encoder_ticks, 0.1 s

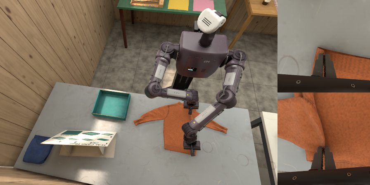R joints 82 13 -110 113 -61 -17 5, 300 49 28, -1 21 -98, 1 -98 -21, 4. L joints 87 -10 -130 44 -68 1 -29, 629 75 26, 27 34 -90, 6 -94 -33, 3. Torso joints 718. Base. Camera 840 -258 1231, -46 -11 -88, -18 98 -3
2980,2199,799,3333,1358,1855,2100,4,3040,1933,570,2550,1274,2058,1720,3,718,0,0,2048

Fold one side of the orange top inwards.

2977,2202,796,3332,1365,1851,2094,6,3042,1936,569,2562,1277,2046,1727,5,718,0,0,2048
